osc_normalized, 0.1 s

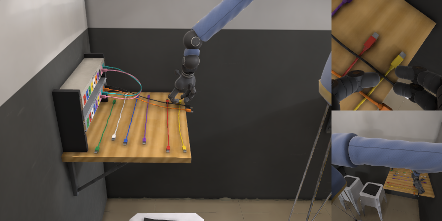R 517 -793 880, 15 -31 -94, -83 -55 5, 23, tips 0 -23 158, 15 22 160, -15 22 160. Base. Camera 593 594 1557, 0 -88 -47, -100 0 1

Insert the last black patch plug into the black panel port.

[-0.023, -0.007, 0.011, 0.041, 0.052, 0.236, 0.70, 0.000, 0.000, 0.000, 0.000, 0.000, 0.000, 0.000, 0.000, 0.000, 0.000, 0.000, 0.000]
